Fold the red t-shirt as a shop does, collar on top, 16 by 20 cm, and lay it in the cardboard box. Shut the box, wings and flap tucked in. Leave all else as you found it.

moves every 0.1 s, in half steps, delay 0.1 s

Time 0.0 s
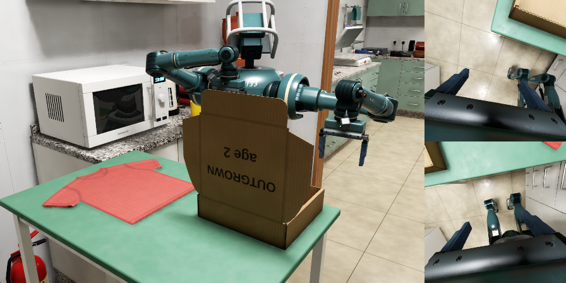C518 R515583580500600500417500555110e447540610 L599604514500600500417500555110e650575563

hold
E490502
E465506
E431512
E401517
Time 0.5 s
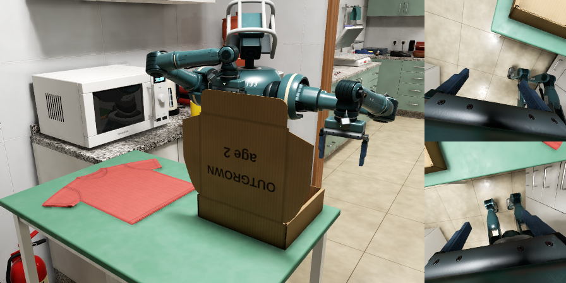C518 R515583580500600500417500555110e447540610 L599604514500600500417500555110e650575563

E384520
E386520
E406517
E440511
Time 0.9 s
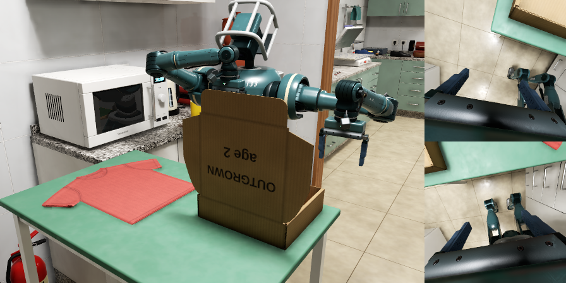C518 R515583580500600500417500555110e447540610 L599604514500600500417500555110e650575563

hold
hold
hold
hold
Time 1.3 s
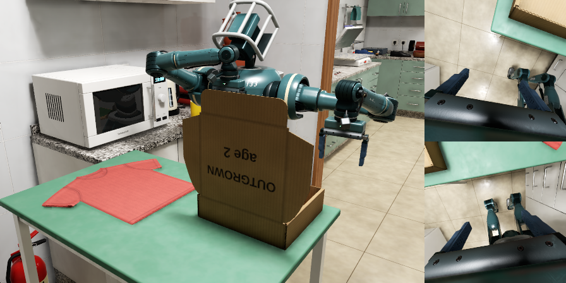C518 R515583580500600500417500555110e447540610 L599604514500600500417500555110e650575563

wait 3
R500494500 L500494500
R500484500e500484500 L500484500e500484500
R500472500e500470500 L500472500e500468500
R500462500e500462500 L500462500e500460500
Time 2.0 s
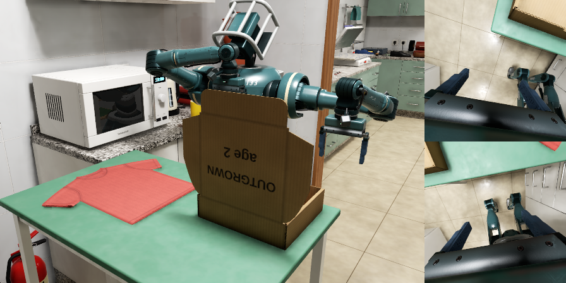C518 R515578580500600500417500555110e448537610 L599599514500600500417500555110e650571563

R500454500e501458502 L500454500e499460498
R500452500e501458502 L500452500e497460497
R500458500e500460500 L500458500e499462498
R500460500e500460500 L500462500e500460500
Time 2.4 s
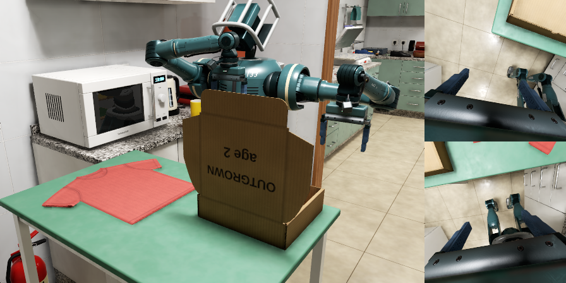C518 R515568580500600500417500555110e448528610 L599589514499600500417500555110e650563563

R500460500e500460500 L500460500e500460500
R500462500e500462500 L500462500e500462500
R500466500e499464498 L500464500e500462500
R500460500e500460500 L500460500e500460500
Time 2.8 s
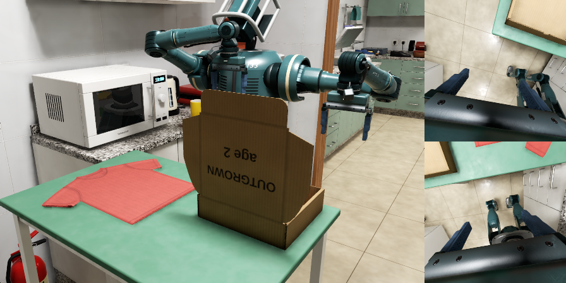C518 R515561580500600500417500555110e448519610 L599582514500600500417500555110e650554563

R500460500e500460500 L500460500e500460500
R500462500e500460500 L500462500e500460500
R500460500e500460500 L500460500e500460500
R500460500e500460500 L500460500e500460500
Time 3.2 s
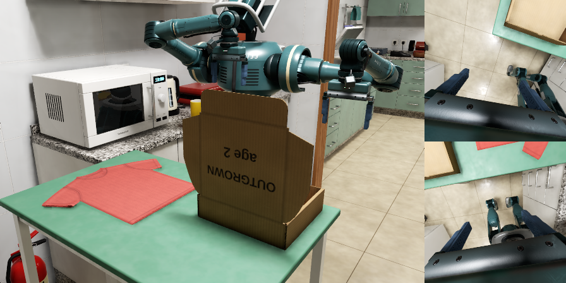C518 R515552580500600500417500555110e448510610 L599573514500600500417500555110e650545563

R500460500e500460500 L500460500e500460500
R500462500e500460500 L500462500e500460500
R500462500e500462500 L500462500e501460502
R500468500e499464498 L500468500e501464502
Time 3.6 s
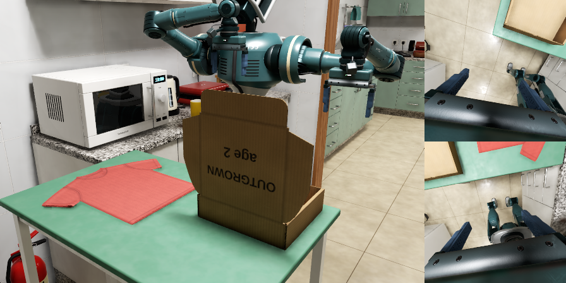C518 R515543580500600500417500555110e448502610 L599564514500600500417500555110e650536563

R500478500e497470497 L500478500e503468503
R500490500
hold
hold
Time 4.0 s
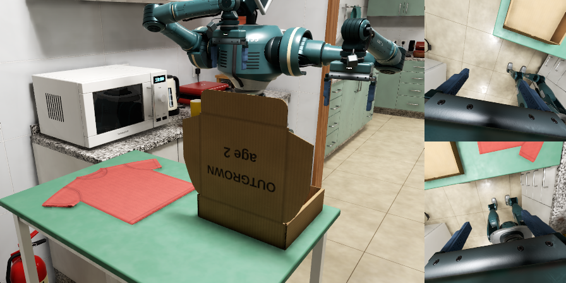C518 R515541580500600500417500555110e447498610 L599561514500600500417500555110e650532563

hold
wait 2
R501500502
R504500502502502496500
R510502505505506490500e494500505
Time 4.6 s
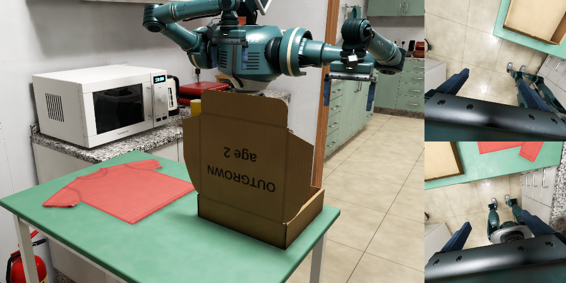C518 R515541580501600500417501555110e447498610 L599561514500600500417500555110e650532563

R514502509507508483500e489500509
R519502513509512479500e485502510
R524502516510514475500e482506510
R530498516513518470500e479508513
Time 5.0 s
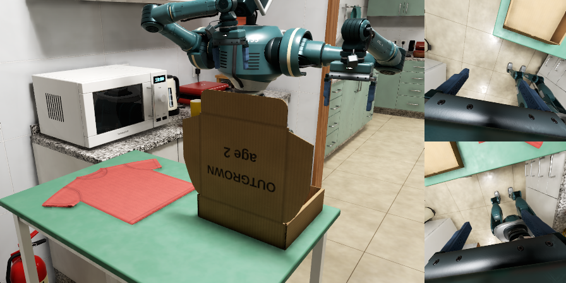C518 R519541583517598506423509563110e444499612 L599561514500600500417500555110e650532563

R536492517518524466500e478506517
R537484515521528460500e475506519
R540476513523532456500e470508523
R541468507526538454500e467510526
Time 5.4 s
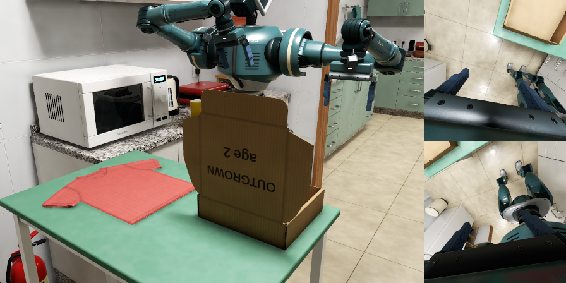C518 R526539586542590513438518577110e439500616 L599561514499600500417500555110e650532563

R540458500530542450500e467512529
R533446490535548446500e465514533
R526438475539554445500e464516534
R514430461542558442500e463516537
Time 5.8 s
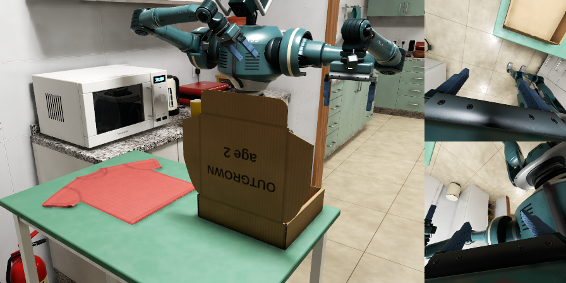C518 R534529585577563511475514596110e431503623 L599561514500600500417500555110e650532563

R497426444544562441500e465516541
R477426427548566440500e464518544
R452434414552570438500e466520546
R426446403557572437500e465524549
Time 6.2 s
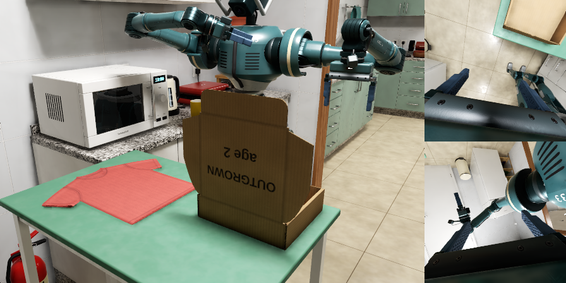C518 R532513572596524483522479595110e424506633 L599561514500600500417500555110e650532563

R399464399558576436500e470524550
R375488399561578436500e472520553
R353514408562578438500
R337542422564578439500
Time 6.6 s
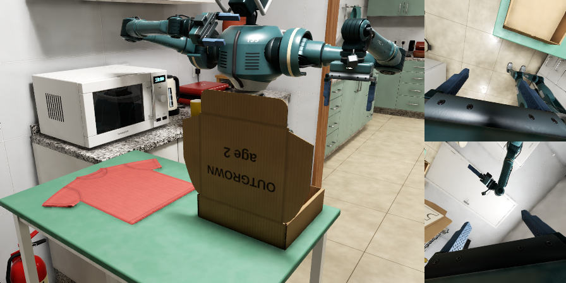C518 R504508548572499430542421544110e417511644 L599561514499600500417500555110e650532563

R328570443565580441500
R325594467563580445500e484522551
R328608488560578453500e486528544
R334616504558572466500e489528536
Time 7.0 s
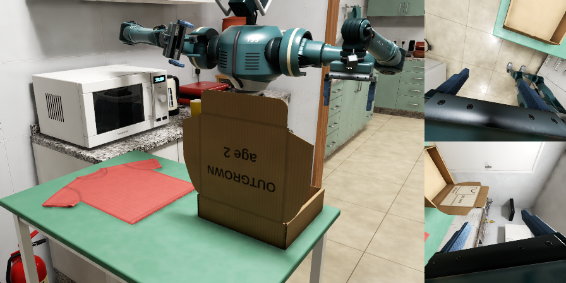C518 R470524540530515406515402489110e413516656 L599561514499600500417500555110e650532563

R345620520555566478500e493528525
R364624539556558485500e494530518
R387622559559550486500e494530518
R411616577562542486500e496524517
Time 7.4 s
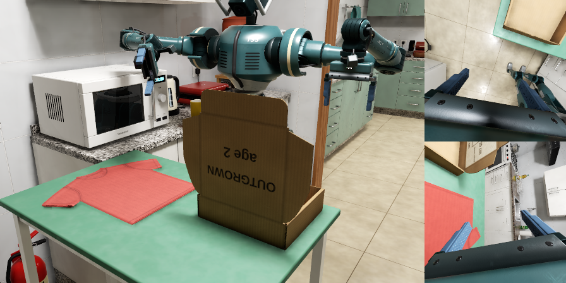C518 R439551546491553415483416449110e412523661 L599561514500600500417500555110e650532563

R430608590562534486500e498520515
R451596596558526484500e499520514
R468582597553522485500e497520518
R479568595551516485500e499516517
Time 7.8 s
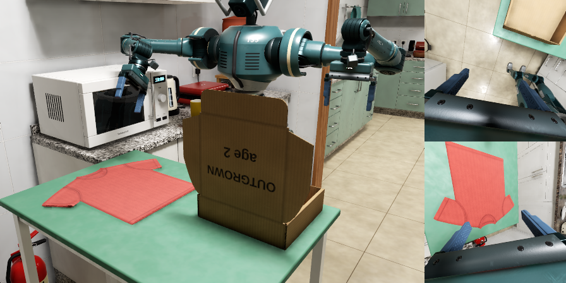C518 R425574566483585450459448425110e411527665 L599561514500600500417500555110e650532563

R490552589547512483500e499512514
R497542582542510485500e499512511
R502530572535506485500e501510510
R504522560529504488500
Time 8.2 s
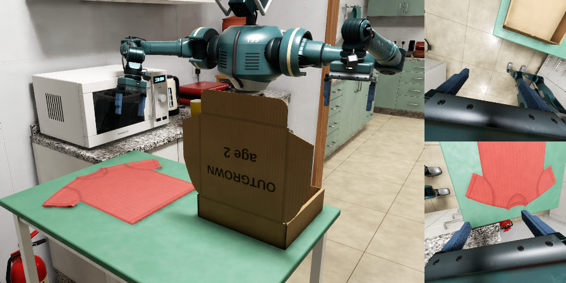C518 R423585586492598482448481417110e411530668 L599561514500600500417500555110e650532563

R504514547525502489500
R505510536519502491500 L500500500
R504506523510502494500
R502502511
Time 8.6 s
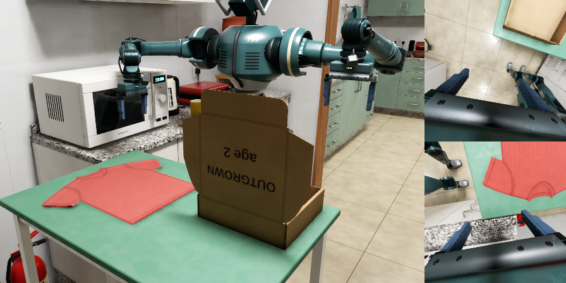C518 R424588595499600499446498416110e411530669 L599561514500600500417500555110e650532563

R500500506502500499500
hold
hold
hold
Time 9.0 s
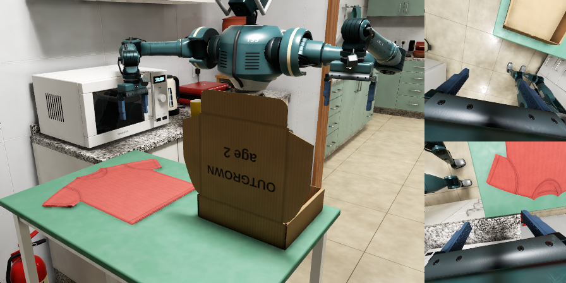C518 R424588596500600500445500416110e411530670 L599561514500600500417500555110e650532563

hold
L501502502
L503506500501500502500
L504508502503498503500
L504512502503498503500
L504516502502498506500
